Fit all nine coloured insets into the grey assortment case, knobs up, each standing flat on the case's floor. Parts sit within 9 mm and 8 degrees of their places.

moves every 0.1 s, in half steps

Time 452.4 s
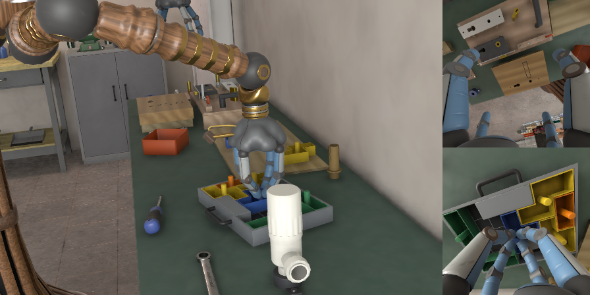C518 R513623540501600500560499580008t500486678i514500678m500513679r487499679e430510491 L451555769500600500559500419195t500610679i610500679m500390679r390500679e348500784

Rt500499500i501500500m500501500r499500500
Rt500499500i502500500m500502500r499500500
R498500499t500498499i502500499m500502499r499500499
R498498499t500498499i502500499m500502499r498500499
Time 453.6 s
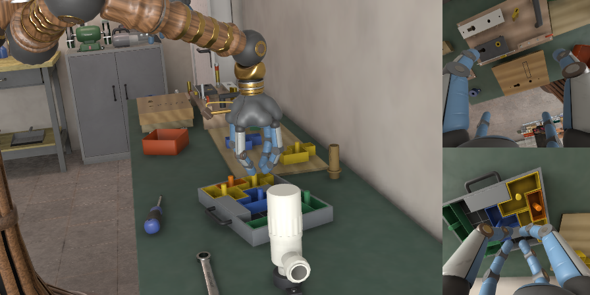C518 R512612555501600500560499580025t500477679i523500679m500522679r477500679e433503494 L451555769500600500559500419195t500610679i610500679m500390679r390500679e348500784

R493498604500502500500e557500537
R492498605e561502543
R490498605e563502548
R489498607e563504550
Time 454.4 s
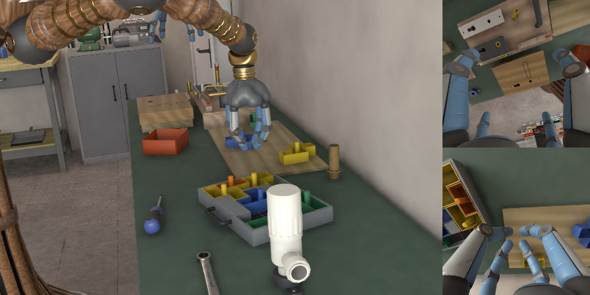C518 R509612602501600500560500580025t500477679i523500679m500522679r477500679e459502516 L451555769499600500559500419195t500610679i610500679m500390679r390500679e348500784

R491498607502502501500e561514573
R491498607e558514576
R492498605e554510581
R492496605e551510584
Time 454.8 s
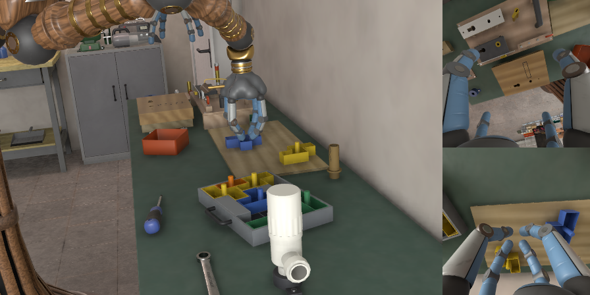C518 R508612626500600500561500579025t500477679i523500679m500522679r477500679e471504532 L451555769499600500559500419195t500610679i610500679m500390679r390500679e348500784

R490496605e547512587
R490498605
R491498601
R494498593e534516589
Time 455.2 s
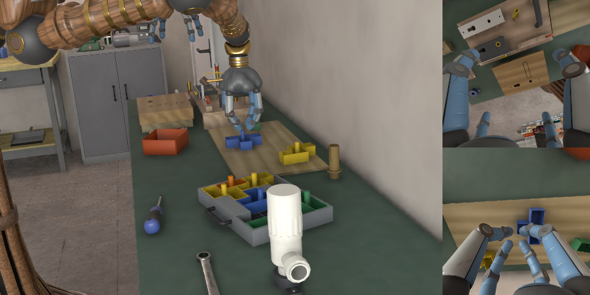C518 R507612649500600500561500579025t500477679i523500679m500522679r477500679e480507551 L451555769499600500559500419195t500610679i610500679m500390679r390500679e348500784

R494500576
R494502559
R495506537
R495510520
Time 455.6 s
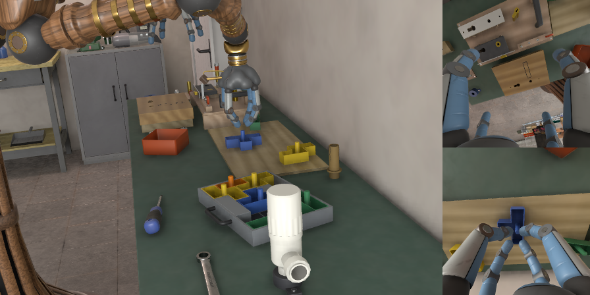C518 R506614660500600500561500579025t500477679i523500679m500522679r477500679e484509563 L451555769500600500559500419195t500610679i610500679m500390679r390500679e348500784

R497510508500502500500
R497506501
hold
hold
hold
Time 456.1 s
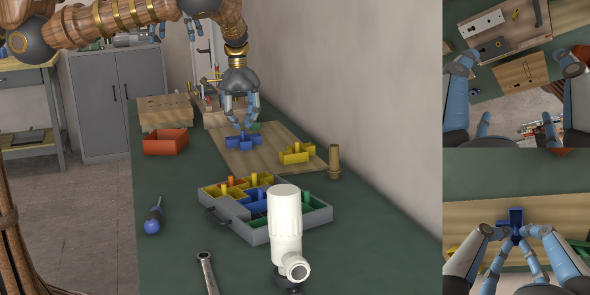C518 R506615661500600500562500579025t500477679i523500679m500522679r477500679e485510564 L451555769500600500559500419195t500610679i610500679m500390679r390500679e348500784

R498512499t500505500i495500500m500495500r504500500
R498524499e505516510
R497528501t500505500i495500500m500494500r504500500e505514515
R498524499t500505500i494500500m500494500r505500500e505516510
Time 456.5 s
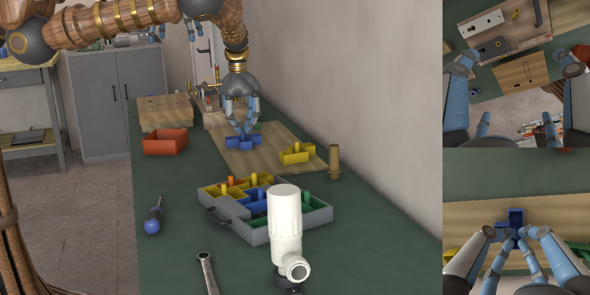C518 R506620661500600500562500579016t500482679i519500679m500518679r481500679e485512565 L451555769500600500559500419195t500610679i610500679m500390679r390500679e348500784

R498518499t500505500i495500500m500494500r505500500
R498510499t500505500i494500500m500494500r505500500
R496504501t500501499i494500499m500498499r505500500
Rt500502499i497500499m500496498r502500499
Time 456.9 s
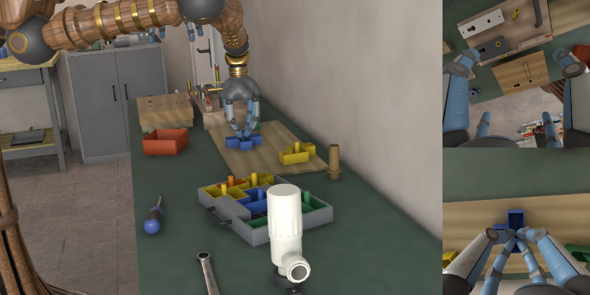C518 R506622661500600500562500579010t500485680i514500680m500515681r485500680e485514565 L451555769500600500559500419195t500610679i610500679m500390679r390500679e348500784

Rt500510494i487500492m500485491r512500492
R498500499t500517490i478500485m501475484r522500485
R498492499t500521486i471500479m501469478r529500480
R498478499t500520487i472500480r528500481
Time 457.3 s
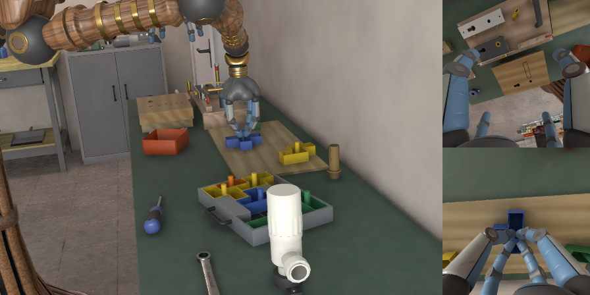C518 R506622661500600500562500579007t500487678i513500679m500513679r486500678e485514565 L451556769499600500559500419195t500610679i610500679m500390679r390500679e348500784

R496456499
R496440499i473500481m501470480
R499436491500502500500e492466493
R502442482500504500500e490468486
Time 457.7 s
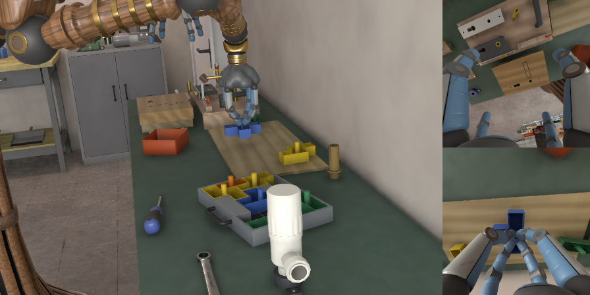C518 R506611660500600500562500578007t500487678i513500678m500513679r486500678e484507563 L451555769500600500559500419195t500610679i610500679m500390679r390500679e348500784

R505460463500508500500e489478477
R507480445500514500500e486486461
R511492423500522500500e480492442
R515496404500526500500e474492431
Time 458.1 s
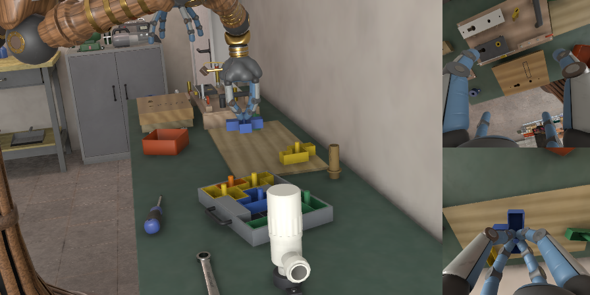C518 R508605648501600500570500571006t500487678i513500678m500513679r486500678e480502552 L451555769500600500559500419195t500610679i610500679m500390679r390500679e348500784

R516498395500528500500e469492427
R517498393499528502500e466494428
R517498393499528502500e465496432
R517498393498528499500e462496433
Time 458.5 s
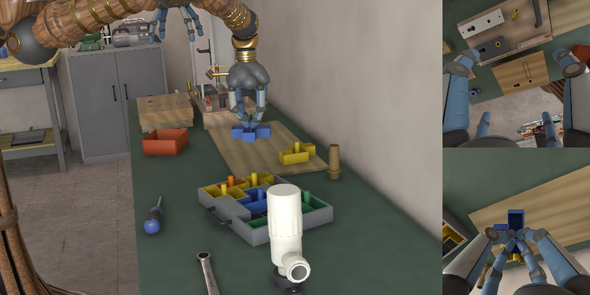C518 R512606625500600500584500554006t500487678i513500678m500513679r486500678e471500535 L451555769500600500559500419195t500610679i610500679m500390679r390500679e348500784

R517498393498528499500e461496437
R514496395500530500500e459496443
R514496395500530500500e458496447
R517498393498528499500e460498452
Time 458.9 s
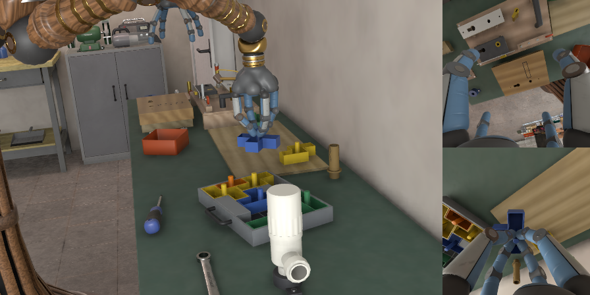C518 R517605601500600501594500534006t500487678i513500678m500513679r486500678e460498520 L451555769500600500559500419195t500610679i610500679m500390679r390500679e348500784

R517498393498528499500e461500454
R517498393500528500500e462500459
R515498393500528500500e461502461
R515496393498530499500e465504466
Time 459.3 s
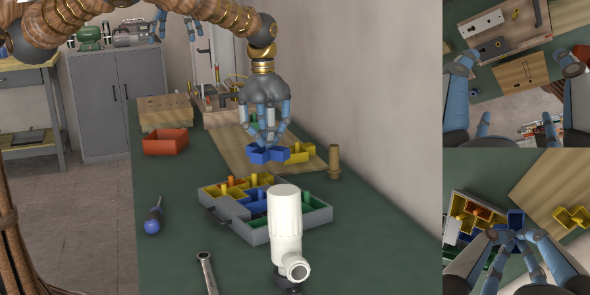C518 R521606577500600501599500513006t500487678i513500678m500513679r486500678e450498509 L451555769500600500559500419195t500610679i610500679m500390679r390500679e348500784

R516498395498530499500e467504469
R517498393498528499500e470506472
R515498393498528499500e471508475
R514498395500528500500e474508478
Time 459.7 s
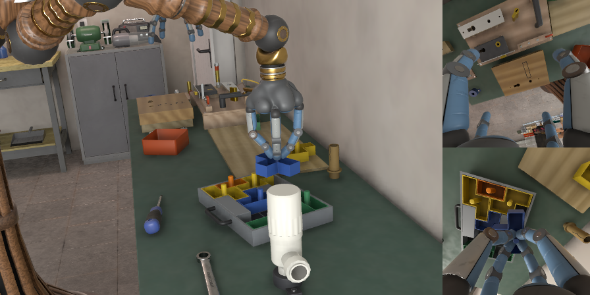C518 R525606553500600500600500490006t500487678i513500678m500513679r486500678e441499501 L451555769500600500559500419195t500610679i610500679m500390679r390500679e348500784

R515498399500526500500e481510482
R514498407498526499500e486510486
R511510423498522499500e493518489
R508522441498516499500e500520494
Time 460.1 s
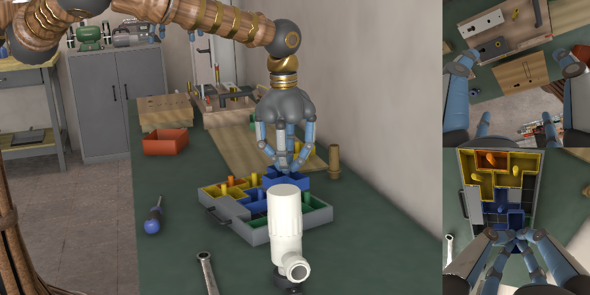C518 R529607533499600500596501472006t500487678i513500678m500513679r486500678e436501497 L451555769500600500559500419195t500610679i610500679m500390679r390500679e348500784

R505528463498510499500
R502526482
R499520491499502497500
R497510497
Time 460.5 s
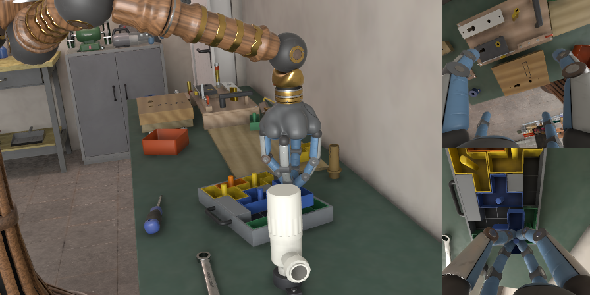C518 R530613527500600500594500467006t500487678i513500678m500513679r486500678e436505496 L451555769500600500559500419195t500610679i610500679m500390679r390500679e348500784

R496504501
R497502501500500500500
R497500501
hold
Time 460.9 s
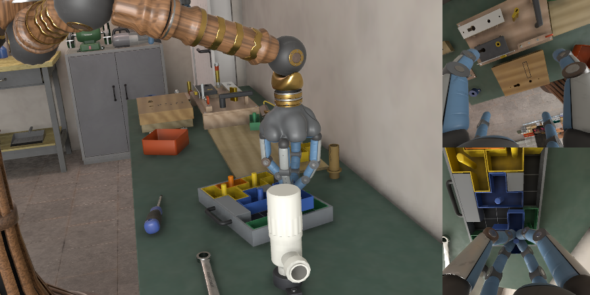C518 R530614527500600500594500467006t500487678i513500678m500513679r486500678e437506496 L451555769500600500559500419195t500610679i610500679m500390679r390500679e348500784

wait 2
R497500501
R497504503499498497500
R497510503
R497516501
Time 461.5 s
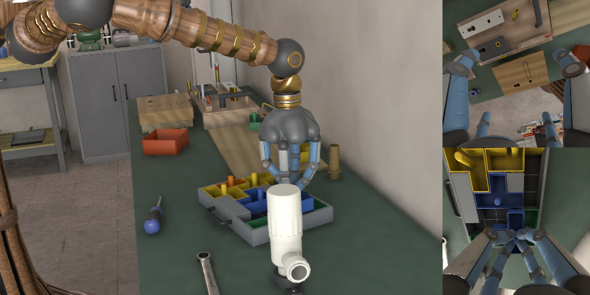C518 R530616527501600499595499468006t500487678i513500678m500513679r486500678e437507496 L451555769500600500559500419195t500610679i610500679m500390679r390500679e348500784

R500520500
R500522500e513516505
R498520499e514510507
R498516499t499519488m501470479r527501481
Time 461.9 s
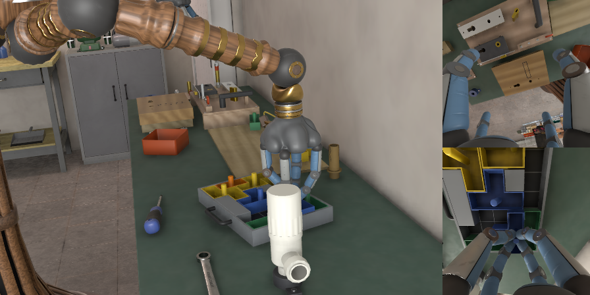C518 R530621527501600499595499467006t500487678i513500678m500513679r486500678e438509496 L451555769500600500559500419195t500610679i610500679m500390679r390500679e348500784

R500508500
R498504499
hold
hold
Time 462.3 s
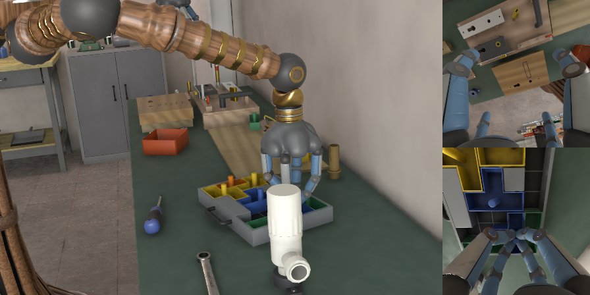C518 R530623527501600500595499468007t500487678i513500679m500513679r486500678e438511496 L451555769500600500559500419195t500610679i610500679m500390679r390500679e348500784

hold
R498500499500500500500t500510495i485500492m500484491r515500492
Rt500501500i499500500m500499500r501500500
Rt500499500i501500500m500501500r499500500
Rt500499499i501500499m500502499r499500499
Rt500498499i502500499m500502499r498500499
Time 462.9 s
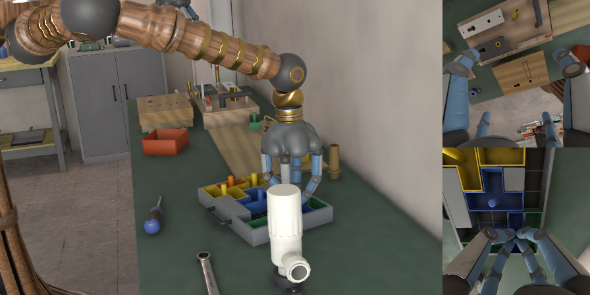C518 R530623527501600500595499468011t500485679i515499679m500515679r484499678e439511496 L451555769500600500559500419195t500610679i610500679m500390679r390500679e348500784

Rt500498499i502500499m500502499r498500499
R497488501t500492500i508500500m500508500r492501500
R497474503i508501500m500507500r493501501
R497460509t500495500i506500500r496500501
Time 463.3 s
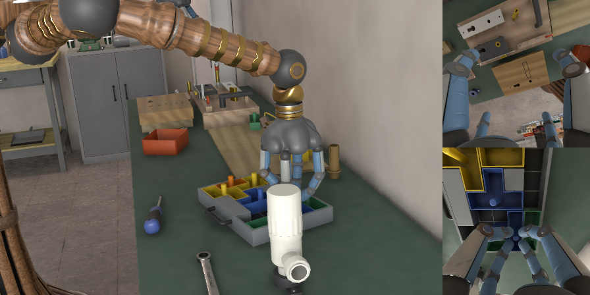C518 R530620527501600500595499467025t500477679i522500678m500522679r478500678e438510496 L451555769499600500559500419195t500610679i610500679m500390679r390500679e348500784

R495454520t500499500r499500501
R493458538500502500500e512472515
R494470557e520476520
R494484581500502500500e531486526
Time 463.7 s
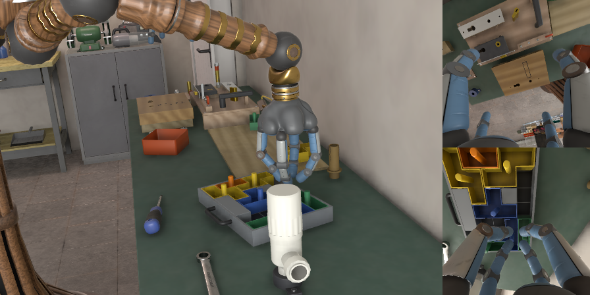C518 R530612537501600499594499466026t500477678i523500678m500523679r477500679e439503498 L451555769500600500559500419195t500610679i610500679m500390679r390500679e348500784

R491494597500504500500e538492531
R489498607502504501500e546494538
R491496609502504501500e547494540
R491496609500504500500e548496543
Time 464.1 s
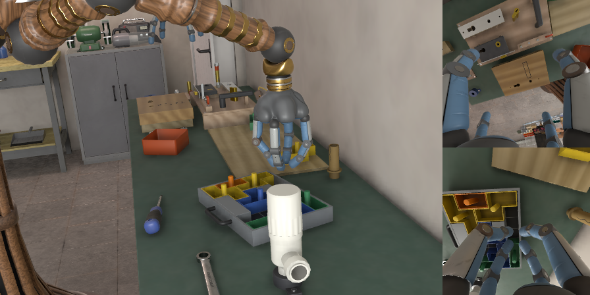C518 R528612561501600500593499463026t500477678i523500678m500523679r478500679e447501505 L451555769499600500559500419195t500610679i610500679m500390679r390500679e348500784

R491496609500504500500e551498548
R489498609502504501500e552502551
R490498611502504501500e551504552
R490498611500504500500e553504559
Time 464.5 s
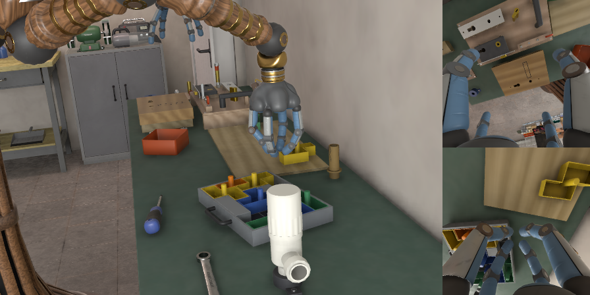C518 R527612585500600499592500460026t500477678i523500678m500523679r478500679e457499516 L451555769499600500559500419195t500610679i610500679m500390679r390500679e348500784

R491498609500504500500e552504563
R491496609501504498500e551506565
R488496610503504499500e548508566
R488498610502504501500e548510573
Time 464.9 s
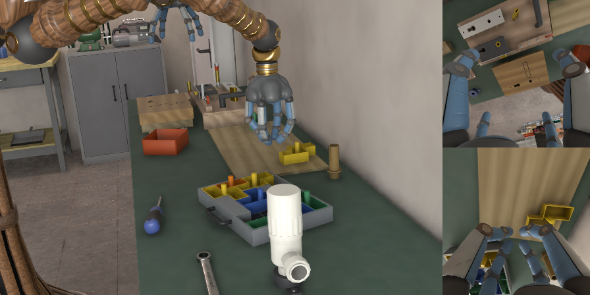C518 R525612610500600500590499457026t500477678i523500678m500523679r478500679e468499529 L451555769499600500559500419195t500610679i610500679m500390679r390500679e348500784

R491498609500504500500e548512579
R491496609500504500500e544510579
R491498609e542516583
R491498609503504499500e539516586
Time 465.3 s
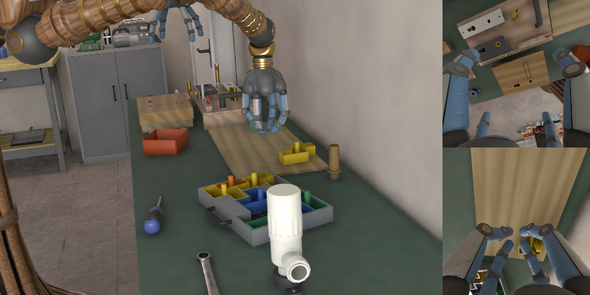C518 R523612634500600499589500455026t500477678i523500678m500523679r478500679e477501547 L451555769499600500559500419195t500610679i610500679m500390679r390500679e348500784

R491496609e536518589
R489496609501504498500e531518590
R489498609500504500500e528520595
R490498611500504500500e524520600
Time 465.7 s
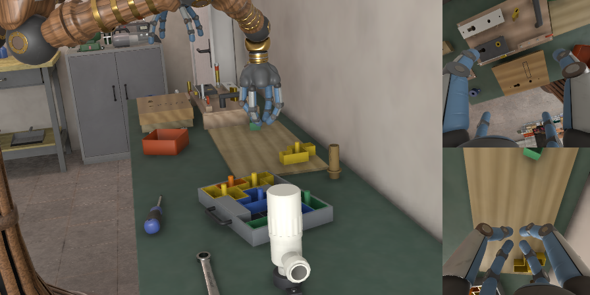C518 R522612659500600499588500452026t500477678i523500678m500523679r478500679e484504566 L451555769500600500559500419195t500610679i610500679m500390679r390500679e348500784

R490498611501504498500e520524599
R491496609501504498500e515522601
R491496609503504499500e510524601
R491498609503504499500e505526604
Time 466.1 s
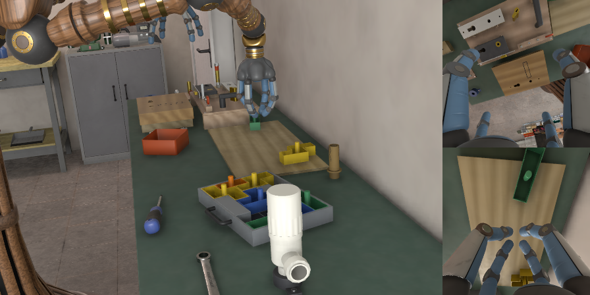C518 R520612683500600500586500449026t500477678i523500678m500523679r478500679e487508587 L451555769500600500559500419195t500610679i610500679m500390679r390500679e348500784

R491498607501504498500e499528604
R491498603501504498500e493526602
R489498596e490528598
R491500578501502498500e489530583
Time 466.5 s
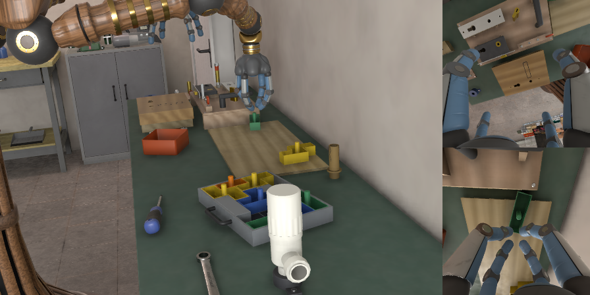C518 R519612706500600499585500447026t500477678i523500678m500523679r478500679e485512608 L451555769500600500559500419195t500610679i610500679m500390679r390500679e348500784

R494504559e489528566
R495508537503502499500e492522546
R497510520
R500508506
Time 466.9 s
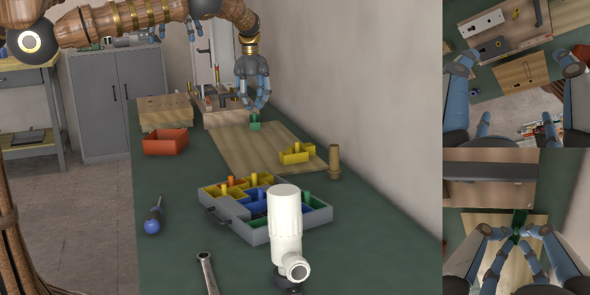C518 R518614713500600500584500446026t500477678i523500678m500523679r478500679e484516618 L451555769500600500559500419195t500610679i610500679m500390679r390500679e348500784

R498506499
hold
hold
hold
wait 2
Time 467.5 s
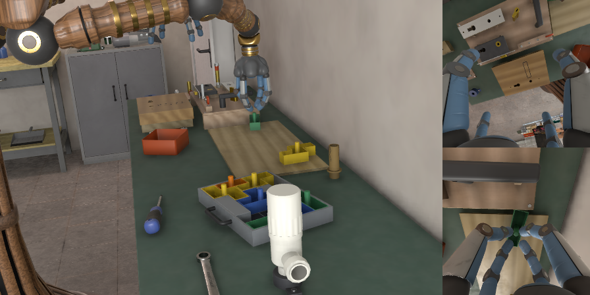C518 R518615713500600500584500446026t500477678i523500678m500523679r478500679e484516618 L451555769500600500559500419195t500610679i610500679m500390679r390500679e348500784

R499498496
hold
hold
hold
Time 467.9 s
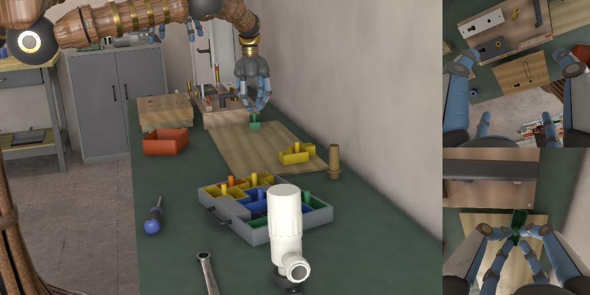C518 R518615713500600500584500446026t500477678i523500678m500523679r478500679e484516617 L451555769500600500559500419195t500610679i610500679m500390679r390500679e348500784

R498512499t500504500i496500500m500495500r505500500
R498526499
R498530499t500504500m500495500r505500500
R499524497t500504500i496500500m500495500r506500500
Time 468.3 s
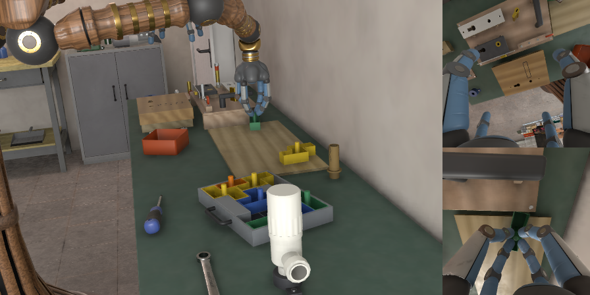C518 R518621713500600500584500446017t500481678i520500678m500518679r482500679e484519618 L451556769500600500559500419195t500610679i610500679m500390679r390500679e348500784

R499516497t500504501i496500501m500495500r505500500
R499510497t500504501i496500501m500495500r506500500
Rt500505500i495500500m500494500r506500500
Rt500501499i498500499m500498499r502500499
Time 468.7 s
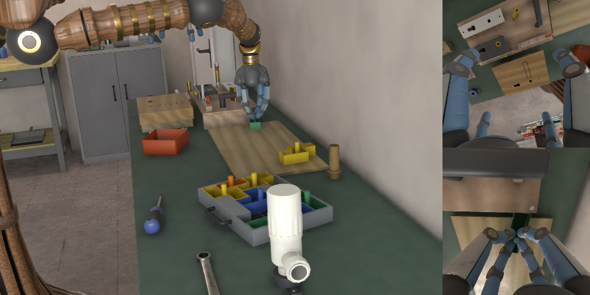C518 R518622713500600500584500446010t500485680i517500680m500515680r487500680e484521618 L451555769500600500559500419195t500610679i610500679m500390679r390500679e348500784

Rt500508495i488500493m500488493r512500493
Rt500515490i477500485m500478484r522500484
R496492499t500521487i471501480m500471479r529500479
R496478499t500520488e497492509
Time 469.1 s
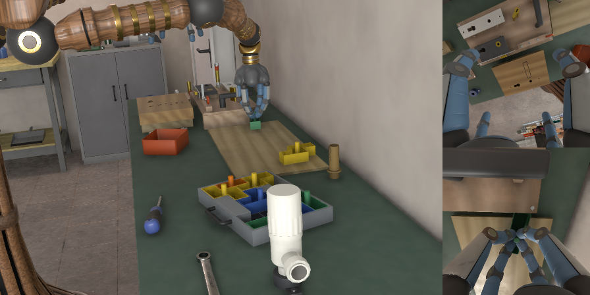C518 R518622713500600500584500446006t500486678i515499678m500513678r488500678e484521618 L451556769500600500559500419195t500610679i610500679m500390679r390500679e348500784

R499456497t500519488m500473481r527500481e497480509
R499440497m501473481e496474505
R499436491
R499444480500498500500
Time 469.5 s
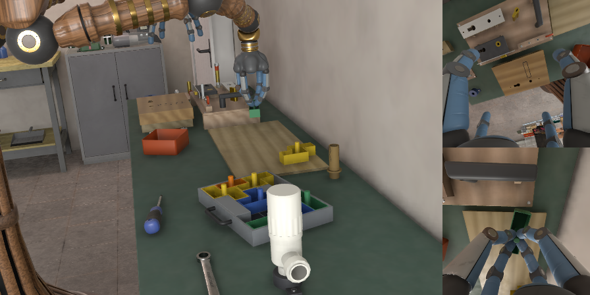C518 R518610712500600500584500446006t500487678i515500678m500513678r488500678e484514616 L451555769500600500559500419195t500610679i610500679m500390679r390500679e348500784

R501460462500496500500
R501478443499496502500
R503490420499494502500e508484441
R503496403500492500500
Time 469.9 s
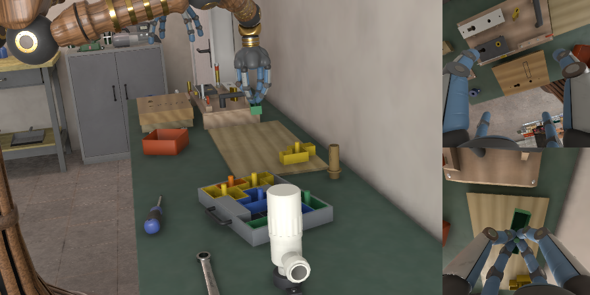C518 R519606698500600500586500450006t500487678i515500678m500513678r488500678e485508604 L451556769500600500559500419195t500610679i610500679m500390679r390500679e348500784

R504498395500490500500
R502498393499490502500e503492414
R502498393499490502500e498490416
R504498393499490502500e494492415
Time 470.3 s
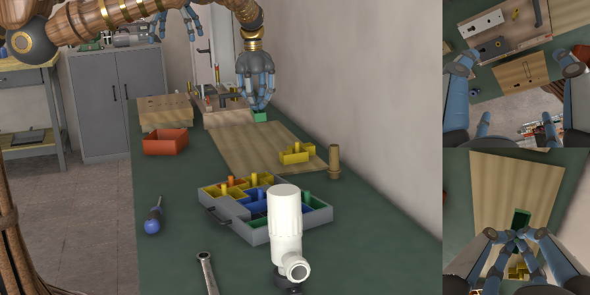C518 R520606674501600500590500457006t500487678i515500678m500513678r488500678e486503583 L451555769500600500559500419195t500610679i610500679m500390679r390500679e348500784

R504498393499490502500e491494418
R502498394500492500500e487494419
R502498394500492500500e484498420
R502498393497490501500e481498423
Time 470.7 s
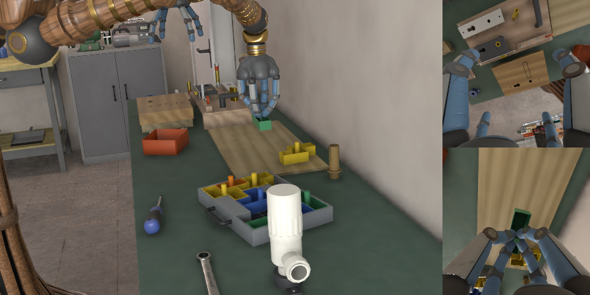C518 R521606651501600501593500463006t500487678i515500678m500513678r488500678e482501562 L451555769500600500559500419195t500610679i610500679m500390679r390500679e348500784

R502498393497490501500e478496426
R502498394499490502500e474500425
R504498395500490500500e471498428
R504498395500490500500e467498431
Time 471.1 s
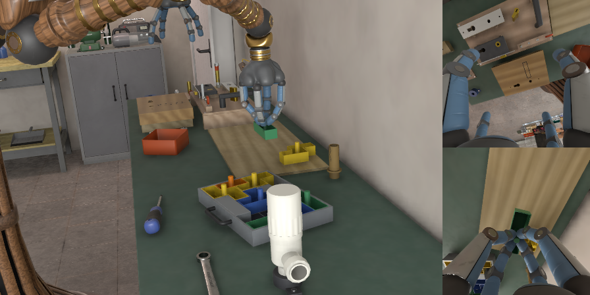C518 R522606627501600501596500471006t500487678i515500678m500513678r488500678e475499543 L451555769500600500559500419195t500610679i610500679m500390679r390500679e348500784

R502498394497492501500e466498435
R502498394497492501500e465502437
R502498394500490500500e463504438
R502498394500490500500e460506439
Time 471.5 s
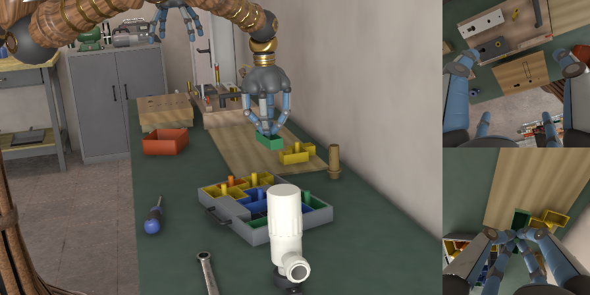C518 R523606603500600501597500478006t500487678i515500678m500513678r488500678e465498526 L451555769500600500559500419195t500610679i610500679m500390679r390500679e348500784

R502498394498490499500e460504445
R502498394498490499500e459502449
R502498394500492500500e458506451
R503496397500492500500e459510454
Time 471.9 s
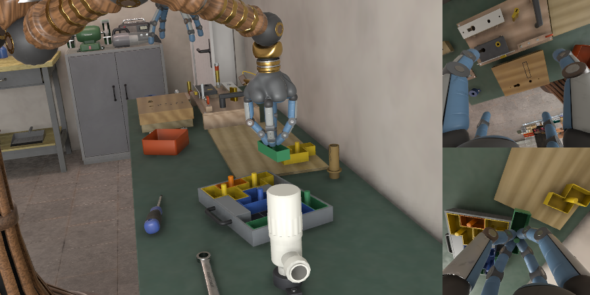C518 R524606580500600501599500485006t500487678i515500678m500513678r488500678e454498513 L451555769500600500559500419195t500610679i610500679m500390679r390500679e348500784

R502498401498490499500e464510459
R501500407497492501500e466510464
R500512423497494501500e477516475
R499522442500494500500e487520483
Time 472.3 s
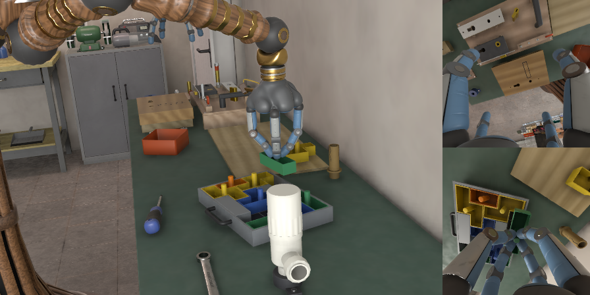C518 R525608561500600500600500491006t500487678i515500678m500513678r488500678e445501504 L451555769500600500559500419195t500610679i610500679m500390679r390500679e348500784

R501526462
R499526478498498499500
R498520493
R498512499
